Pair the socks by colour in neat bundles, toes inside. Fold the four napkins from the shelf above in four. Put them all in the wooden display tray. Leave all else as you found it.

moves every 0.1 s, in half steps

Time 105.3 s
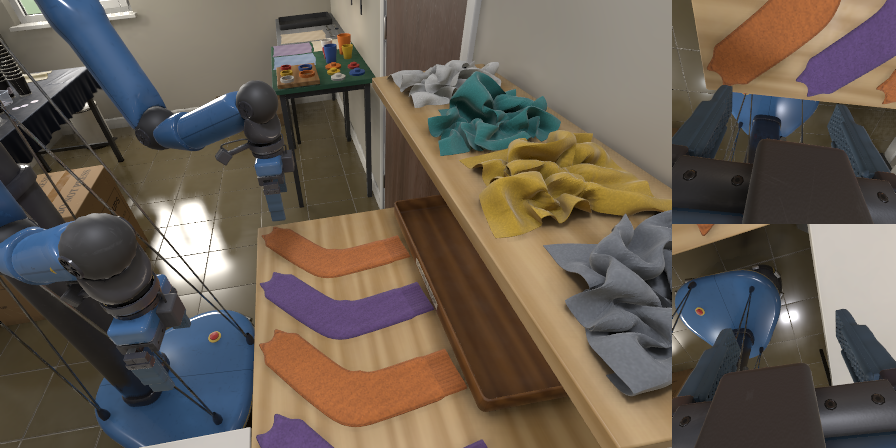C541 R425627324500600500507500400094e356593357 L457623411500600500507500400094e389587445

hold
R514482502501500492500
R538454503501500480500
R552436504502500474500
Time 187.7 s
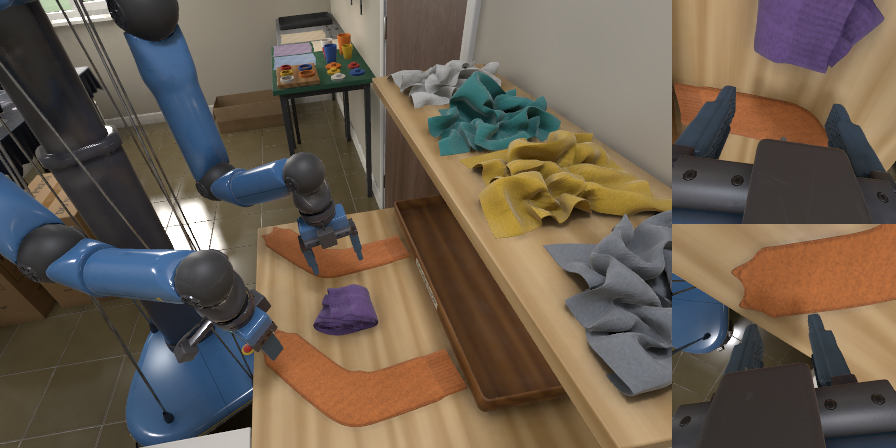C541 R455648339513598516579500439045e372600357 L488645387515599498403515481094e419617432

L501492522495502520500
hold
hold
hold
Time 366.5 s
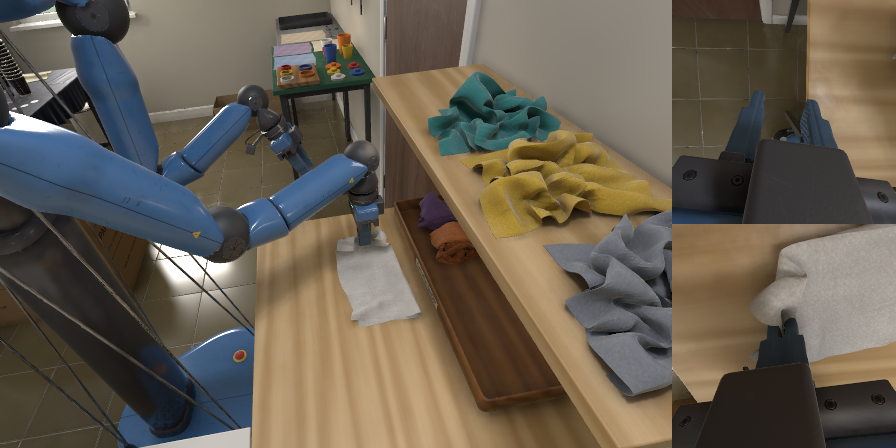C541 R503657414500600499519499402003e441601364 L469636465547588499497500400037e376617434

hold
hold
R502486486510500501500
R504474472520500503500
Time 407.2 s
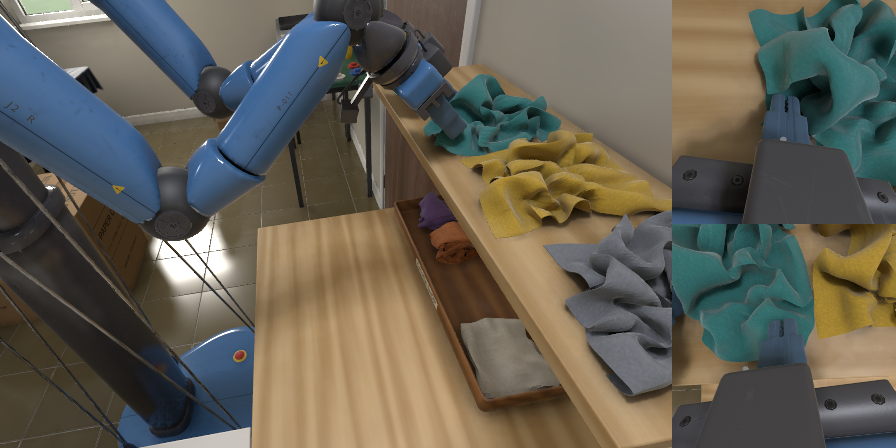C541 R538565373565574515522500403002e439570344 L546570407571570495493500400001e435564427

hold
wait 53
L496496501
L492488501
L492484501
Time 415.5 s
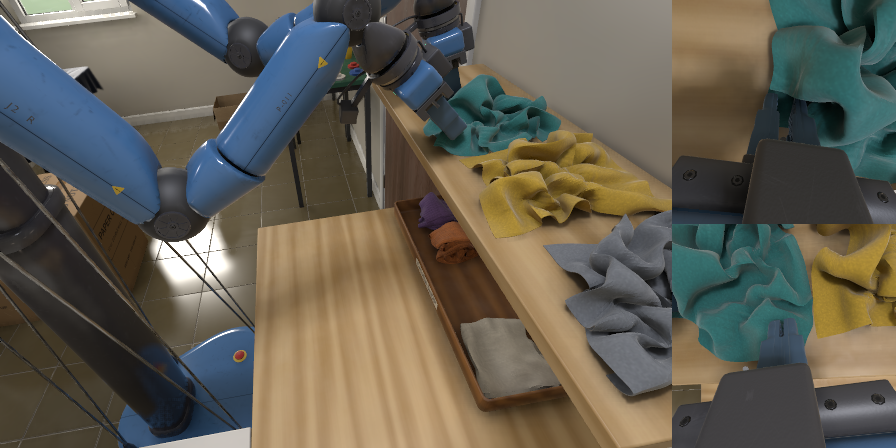C541 R537565373565574515522500403002e438570344 L545572411529596500500500400014e455545425

R494502497 L486500530
R494502497 L485502532
R494500497 L487500532
R495500495 L487500531
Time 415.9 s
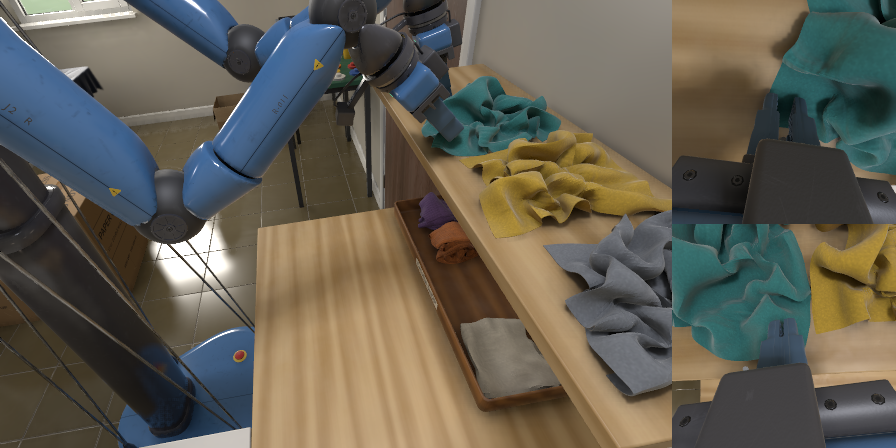C541 R536566372565574515522500403002e437570344 L543572418529596499500499400014e453548428

R497502495 L486502530
R497502495 L486500530
R496500497 L486500530
R494500497 L487502532
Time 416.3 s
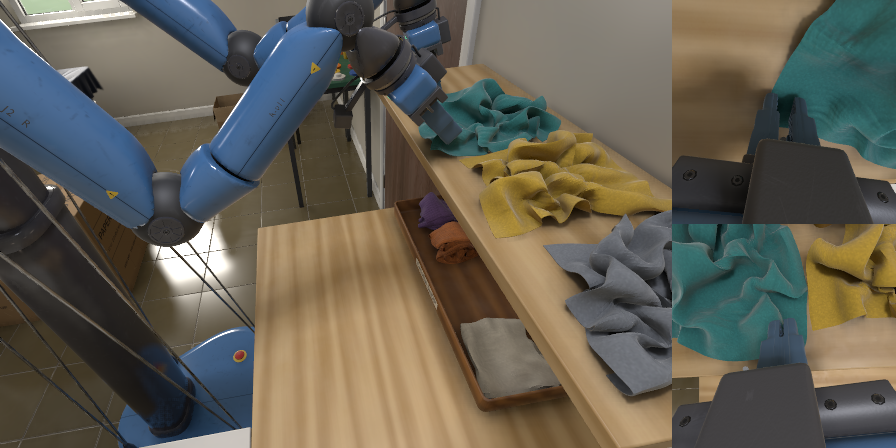C541 R535566371565574515522500403002e437571343 L539572424529596499500500400014e451551432

R494500497 L488500529
L491500517
hold
hold
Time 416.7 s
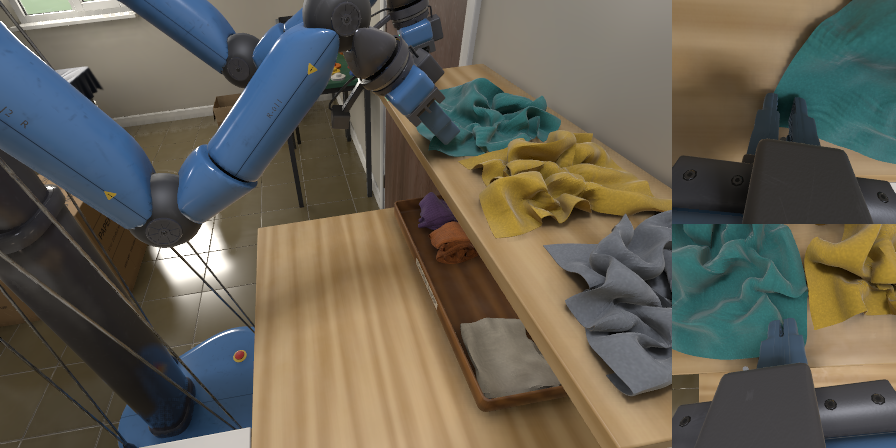C541 R535566371565574515522500403002e436571343 L538572428529596499500499400014e450552434

hold
hold
R500500500 L498494498500506500500
L499488496500514500508
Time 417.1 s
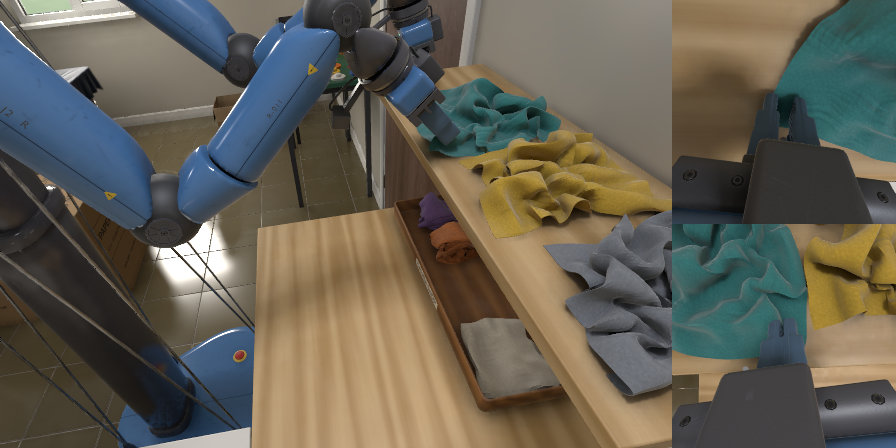C541 R535566371565574515522500403002e436571343 L538571428529596499498500400014e450552434

L499490496500516498500
L497496493500512498516
L495500491500510500500
L495500491500510500513
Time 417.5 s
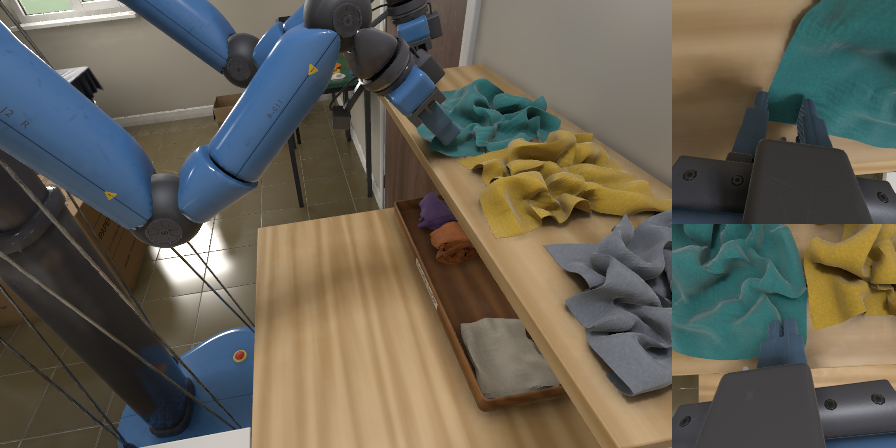C541 R535566371565574515522500403002e436571343 L537570427529596496488500401030e450552434

L495500491500510500500
L497500493500510500500
L499502496500506500500
L498506498
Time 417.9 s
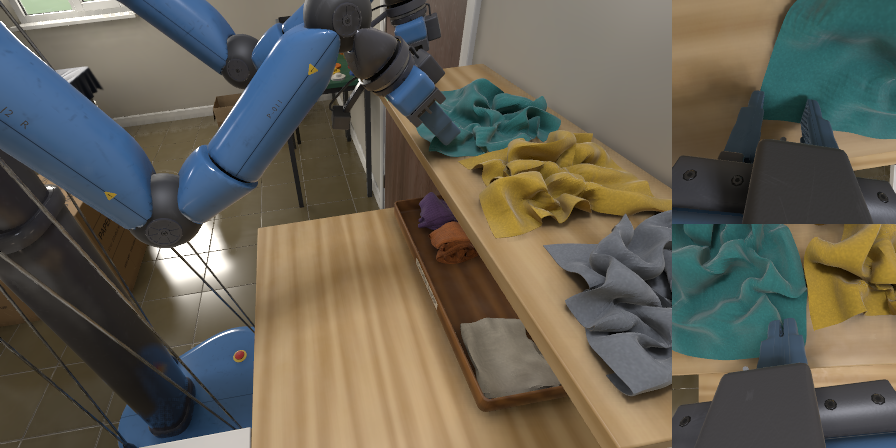C541 R535566371565574515522500403002e436571343 L536571425529596494481500402038e449553434

L498506500
L500504500
L500502500
L500502500500500500494
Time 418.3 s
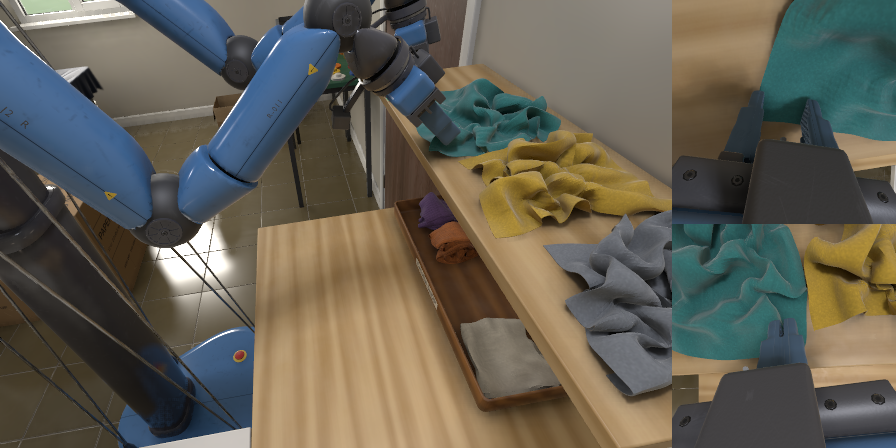C541 R535566371565574515522500403002e436571343 L536572425529596494481500402038e449553434

L498502498
L497502493500500500490
L497502492500500500490
L499502492500500500490
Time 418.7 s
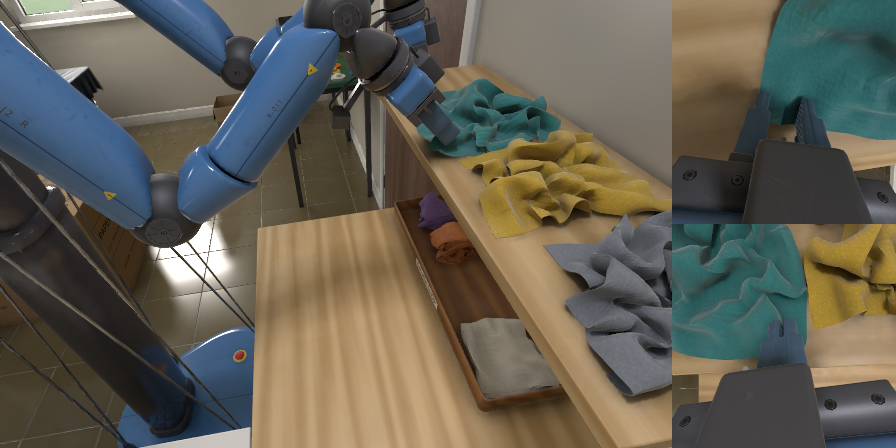C541 R535566371565574515522500403002e436571343 L536572424529595494481500402021e449553433

L499502492
L499502494500500502495
L497502493
L497502493500500500493
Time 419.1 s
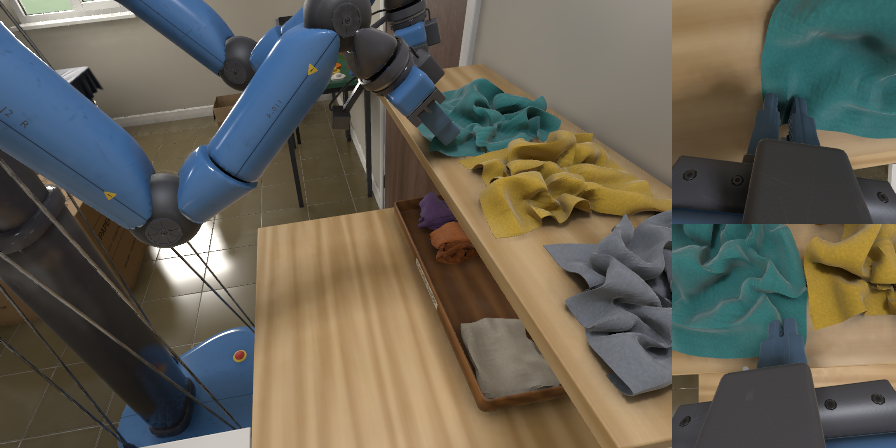C541 R535566371565574515522500403002e436571343 L536572422528596494481500402007e449553432

L499502494500500500493
L501502496500500500495
L501502496
hold
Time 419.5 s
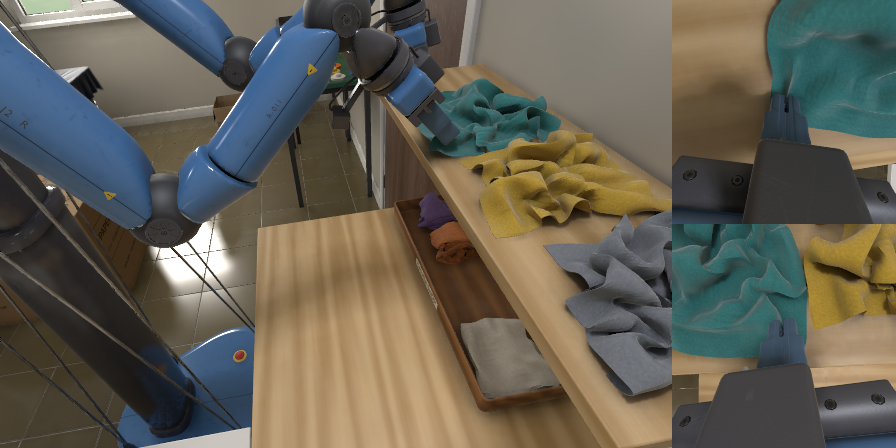C541 R535566371565574515522500403002e436571343 L536572422529596494481500402002e449553432

hold
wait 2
R496494499 L494492501499496494500
R492488499500502500500 L488480500498490486500
R490486501 L484474502498488484500
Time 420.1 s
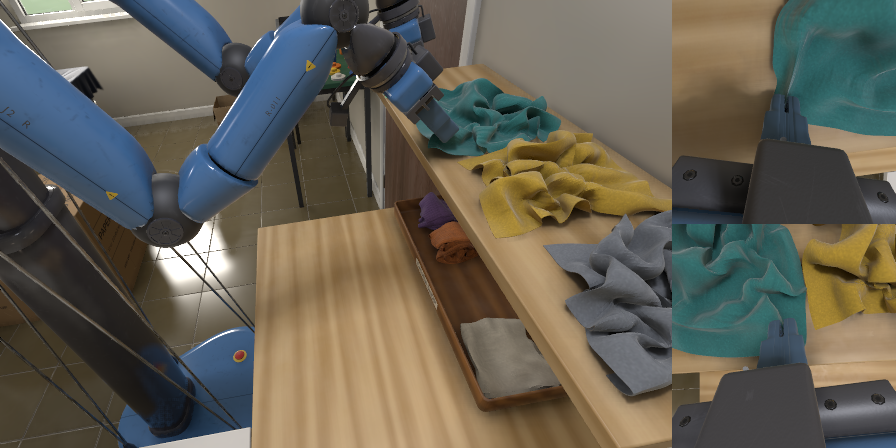C541 R534565371565574514521500402002e436571343 L534569422535593495486500401002e446556432

R490484503500502500500 L482472501498488484500
R486480502 L475472502498490484500
R480476501 L467470503499490482500
R477474503 L463468503499488480500
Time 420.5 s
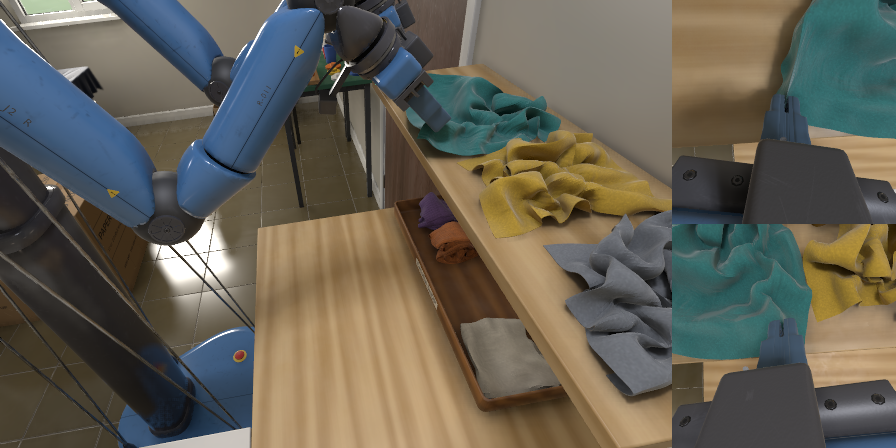C541 R530560371565574514521500402002e436571344 L528563422548587497494500400002e439561432

R477474503 L463466503501488480500
R478474501 L463466503501488480500
R480474501 L463466503499488480500
R479476503 L463468503499490480500
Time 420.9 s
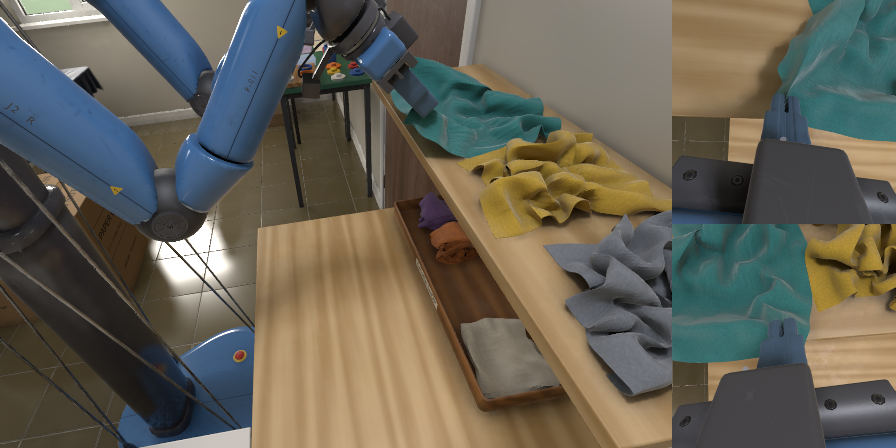C541 R525554372565574514521500402002e437571345 L520555423562579502503500400002e431567431

R479478503 L467470503501490482500
R488486502 L479482503
L494494501501498496500
hold
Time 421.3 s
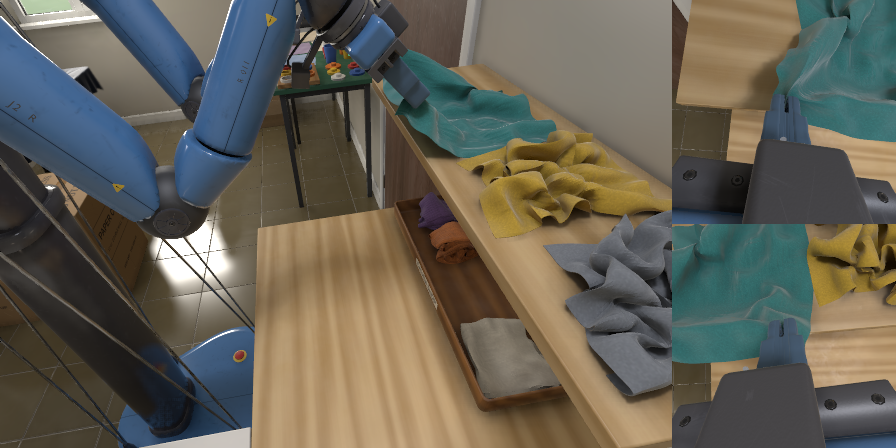C541 R523552372565574514521500402002e437570346 L516552423567574505507500400002e426569431

hold
hold
hold
hold
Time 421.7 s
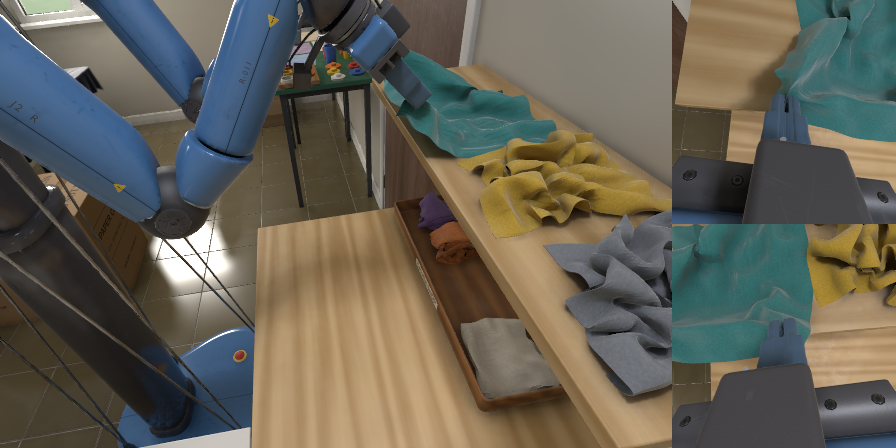C541 R523552372565574514521500402002e437570346 L516552423567574504507500400002e426569431

B493500500
B478500500
B463500499
R482490497 B455500499
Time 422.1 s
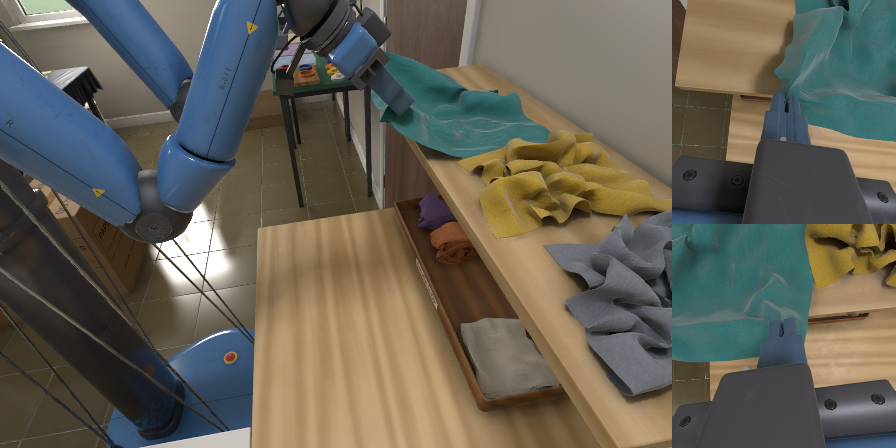C541 R515554371565575514521500402002e429570345 L508553422566575504506500400002e418569429

B456500499
B465500500
B482500500
hold
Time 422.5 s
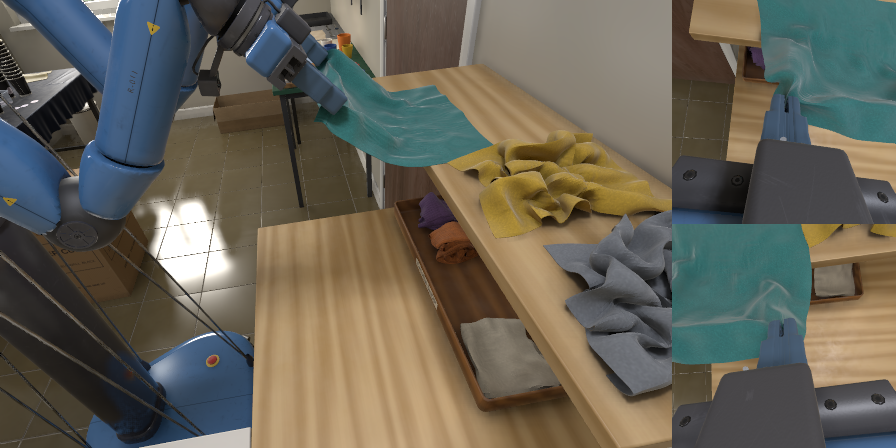C541 R495550368566573514521500402002e413570342 L488550419568573504506500400002e402569427

hold
hold
hold
hold
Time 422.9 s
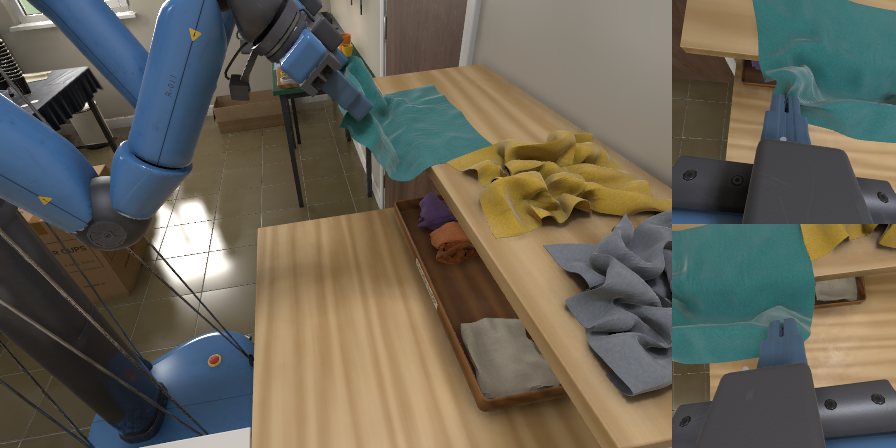C541 R503553369565575514521500402002e415570342 L496553420566575504506500400002e404569427

hold
hold
hold
hold
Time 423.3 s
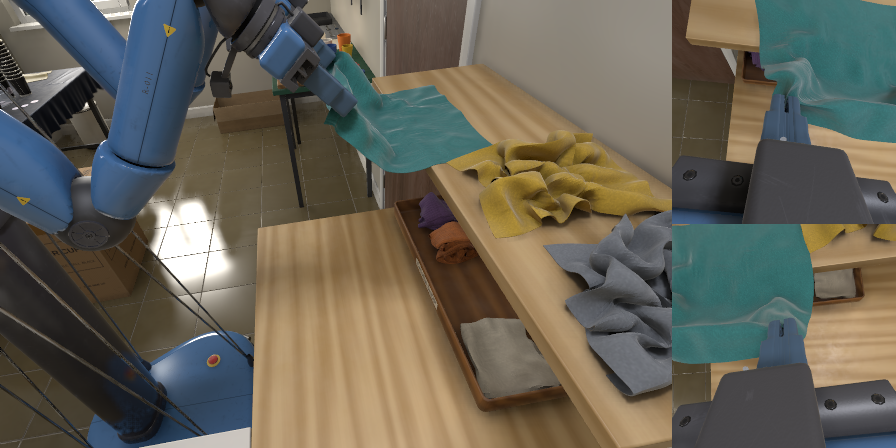C541 R499552368566574514521500402002e414570342 L492551420567574504506500400002e403569427

B500500500
hold
hold
R470504496 L470504498500500500500
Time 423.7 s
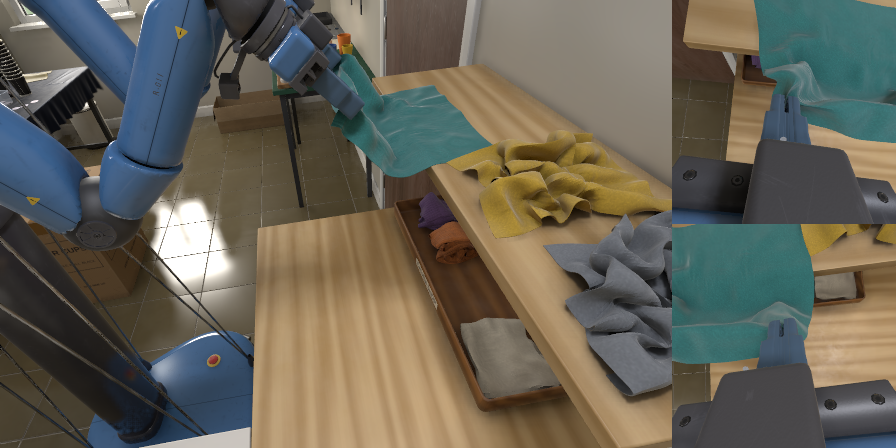C541 R500552369565574514521500402002e414570342 L493552420567574504506500400002e403569427

R457518492500500500500 L456518498500500502500
R455524491500500502500 L454526497499500504500
R459524492 L458526498499498504500
R459526492500500502500 L458528498499498504500
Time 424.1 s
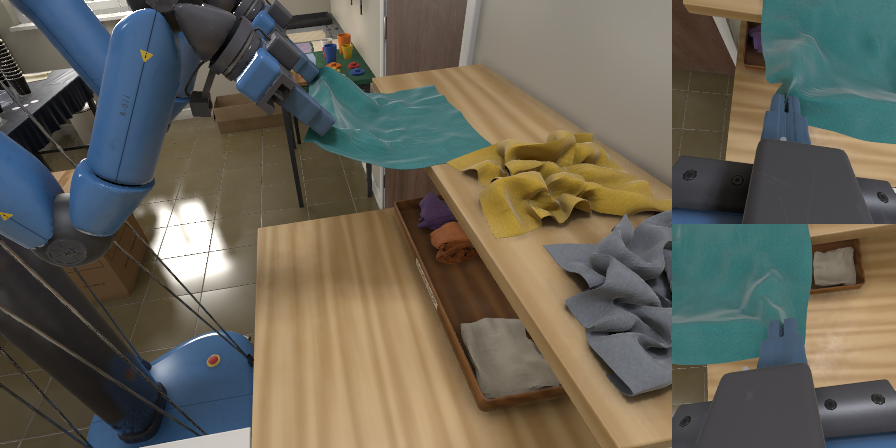C541 R490558367565575514521500402002e405574339 L482558419565576504507500400002e394573428

R457526492 L458526498501500504500
R456526494500500502500 L456526498
R456526494 L456526496500500502500
R456526494 L456526494
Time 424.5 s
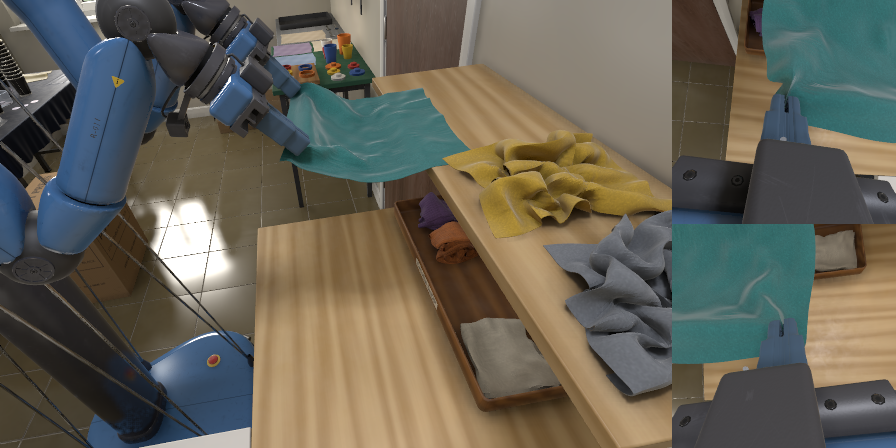C541 R480564365564576514521501402002e394577336 L473564418564577504507500400002e384576429

R458526494 L458528494
R460526494 L458528494
R463526493 L462524497
R477516495 L478514497
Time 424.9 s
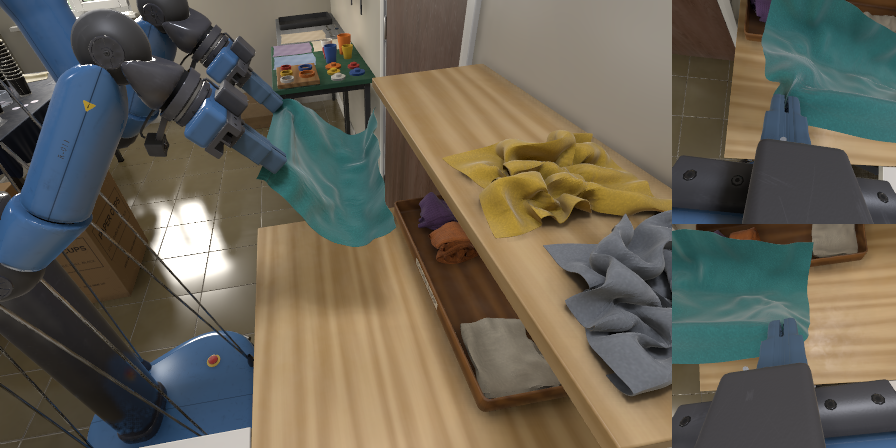C541 R472570364564576514521500402002e382579331 L464569417564577504507500400002e372579432

L492504499
hold
hold
hold
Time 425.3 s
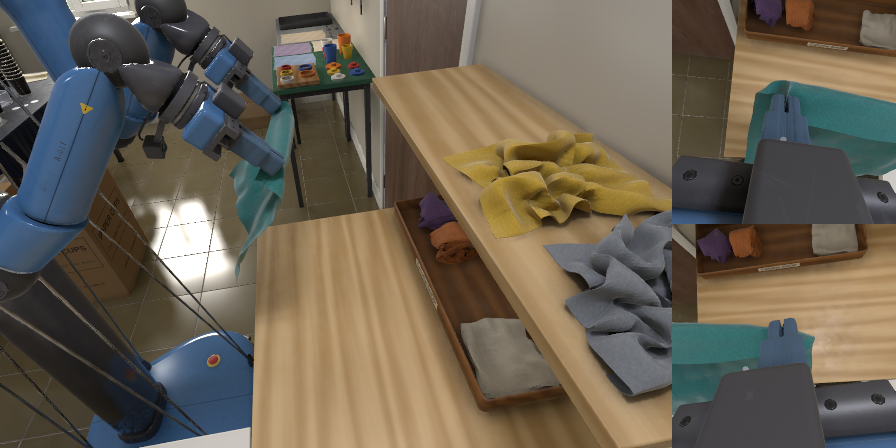C541 R472570364564576514521501402002e381579330 L464570417564577504507500400002e371579432

hold
hold
hold
hold
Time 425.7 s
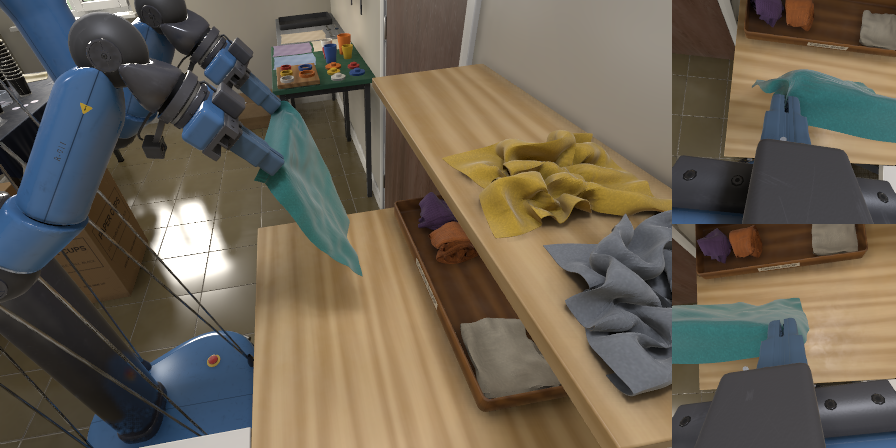C541 R471570364564576514521501402002e381579330 L464570417564577504507500400002e371579432

hold
hold
hold
hold
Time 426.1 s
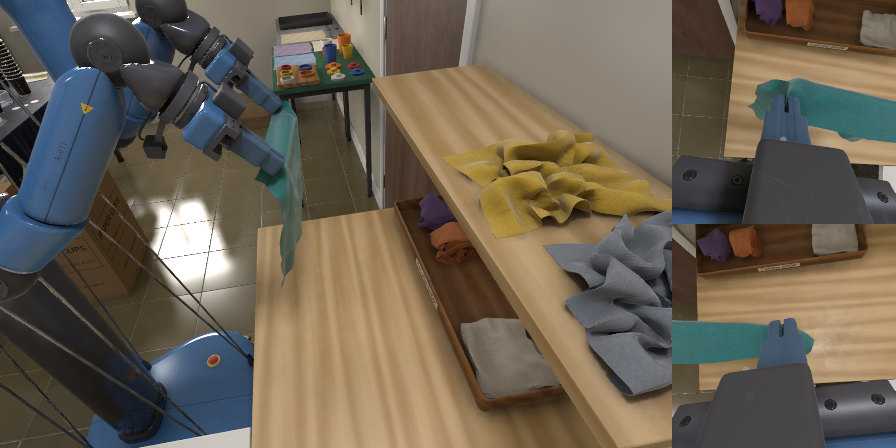C541 R472570364564576514521501402002e381579330 L464570417564577504507500400002e371579432

hold
hold
hold
hold
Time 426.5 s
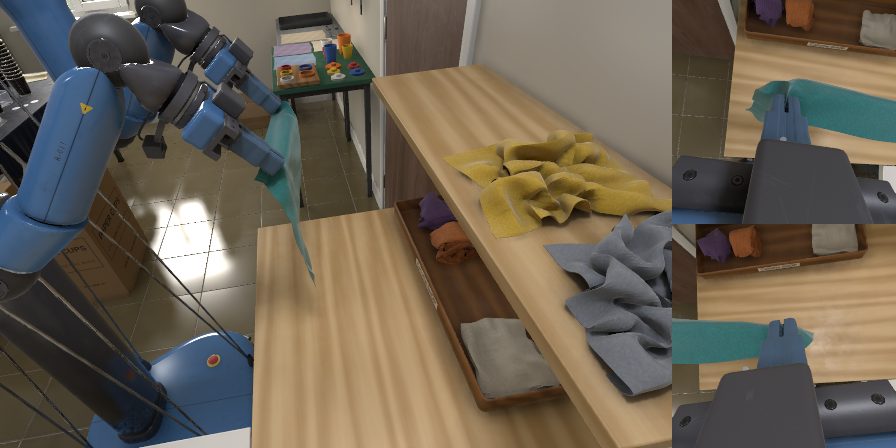C541 R471570364564576514521501402002e381579330 L464570417564577504507500400002e371579432

hold
hold
hold
hold
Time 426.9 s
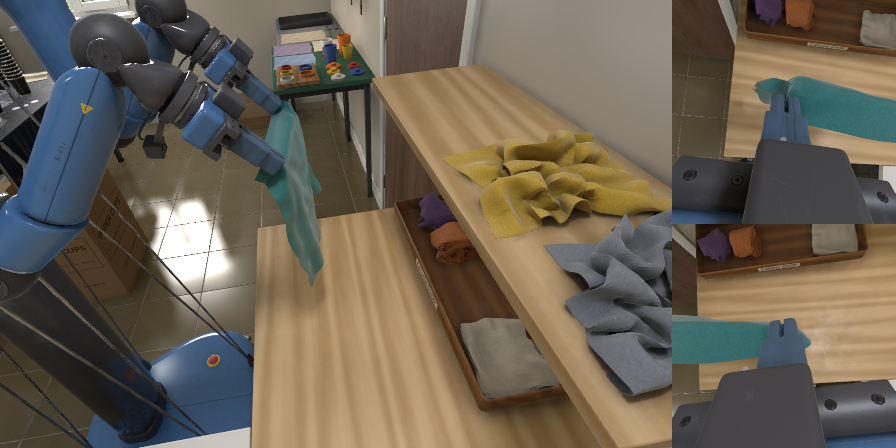C541 R471570364564576514521501402002e381579330 L464570417564577504507500400002e371579432

hold
hold
hold
hold
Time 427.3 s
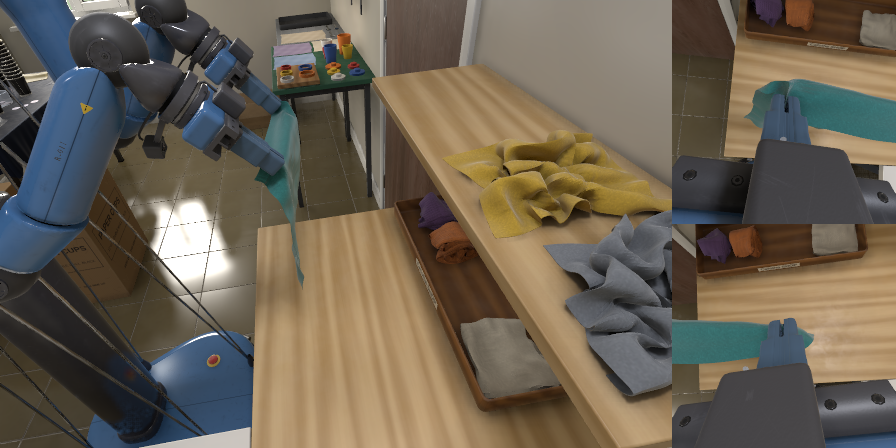C541 R471570364564576514521501402002e381579330 L464570417564577504507500400002e371579432

hold
hold
hold
hold
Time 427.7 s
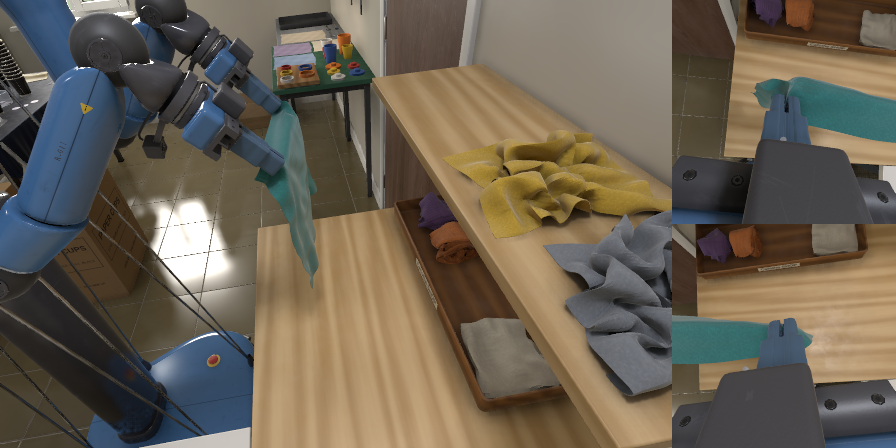C541 R471570364564576514521501402002e381579330 L464570417564577504507500400002e371579432

hold
hold
hold
hold
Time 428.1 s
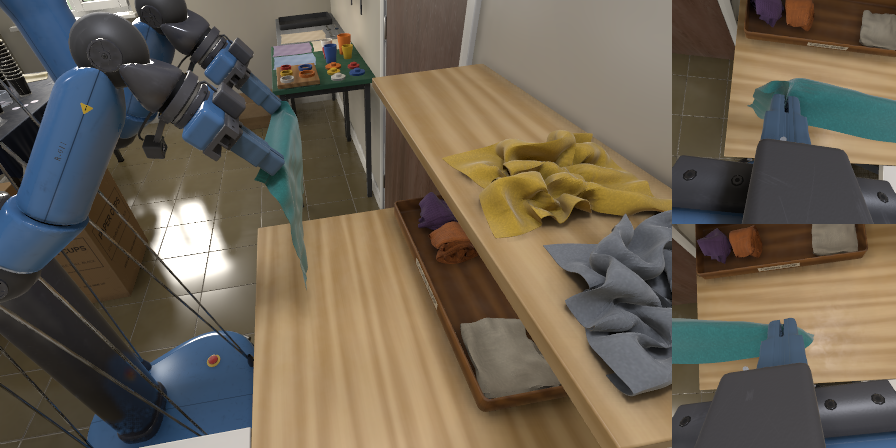C541 R471570364564576514521501402002e381579330 L464570417564577504507500400002e371579432

hold
hold
hold
hold
